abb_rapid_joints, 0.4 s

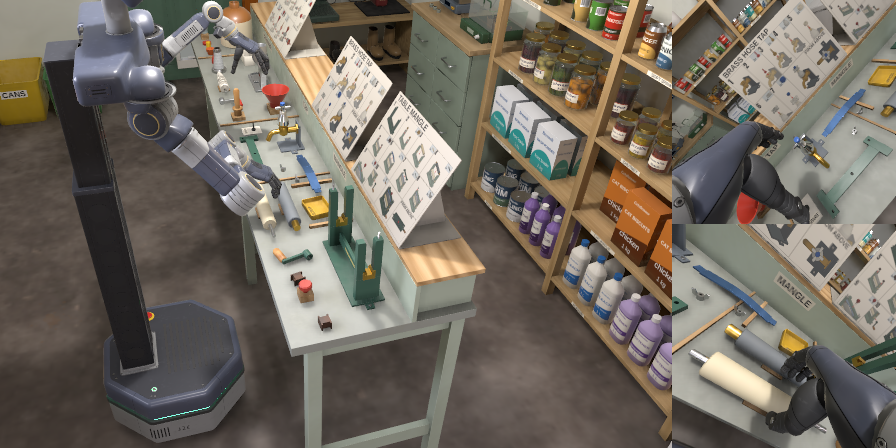R joints 22 44 -110 100 4 -86 94, 378 6 82, 1 -1 -100, 100 -2 1, 60, tips 15 10 125, 21 85 126, 4 85 125, -12 85 122, -27 86 109. L joints 87 59 -56 98 72 -88 -19, 431 438 318, 0 0 -100, -97 26 0, 96, tips 15 12 123, 21 -106 124, 4 -106 125, -13 -107 122, -28 -104 102. Torso joints 695. Base. Camera 102 -1661 1243, 24 76 -61, 96 -29 2
T_ROB_R: MoveAbsJ [21.7,44.2,-109.8,100.2,3.6,-85.9,94.3], vmax, fine, tool0;
T_ROB_R: g_MoveTo 59.9;
T_ROB_R: Set_thumb [14.7,9.7,124.6];
T_ROB_R: Set_index [20.7,84.5,125.7];
T_ROB_R: Set_middle [4.1,84.5,125.4];
T_ROB_R: Set_ring [-12.2,84.8,121.8];
T_ROB_R: Set_little [-27.2,86.3,109.1];
T_ROB_L: MoveAbsJ [86.8,59.3,-55.8,98.0,72.1,-88.4,-19.3], vmax, fine, tool0;
T_ROB_L: g_MoveTo 96.0;
T_ROB_L: Set_thumb [15.1,12.0,123.1];
T_ROB_L: Set_index [21.1,-105.7,124.2];
T_ROB_L: Set_middle [4.0,-106.2,125.3];
T_ROB_L: Set_ring [-12.5,-106.9,121.5];
T_ROB_L: Set_little [-28.1,-104.4,102.2];
Set_torso [695.3];
Set_base [0.0,0.0,0.0];

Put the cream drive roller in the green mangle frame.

T_ROB_R: MoveAbsJ [21.1,44.5,-109.3,99.1,4.4,-84.0,93.5], vmax, fine, tool0;
T_ROB_R: g_MoveTo 60.1;
T_ROB_R: Set_thumb [14.8,9.3,124.6];
T_ROB_R: Set_index [20.7,84.4,125.8];
T_ROB_R: Set_middle [4.0,85.0,125.5];
T_ROB_R: Set_ring [-12.2,84.6,121.8];
T_ROB_R: Set_little [-27.5,87.2,109.0];
T_ROB_L: MoveAbsJ [86.8,59.3,-55.7,97.9,72.2,-88.5,-19.4], vmax, fine, tool0;
Set_base [0.0,0.1,0.0];
